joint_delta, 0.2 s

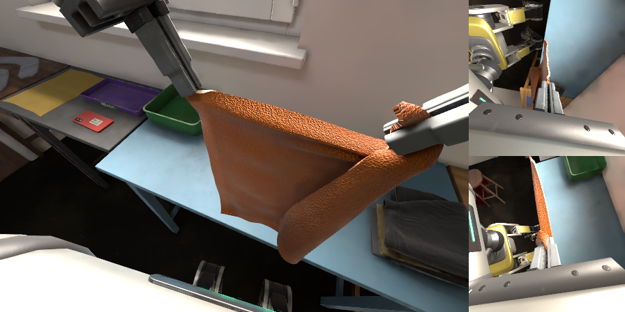R joints 124 62 -80 135 -48 73 -1, 257 -98 1123, 8 53 -85, 99 -15 0, 5. L joints 107 55 -67 122 130 -90 -22, 292 121 1122, -7 -44 -90, 99 -16 0, 2. Torso joints 366. Base. Head 14 52. Camera 113 18 1233, 60 15 -78, 25 -97 0

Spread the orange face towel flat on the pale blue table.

R492492491505486505500495 L487505494510485505497501 B500500500
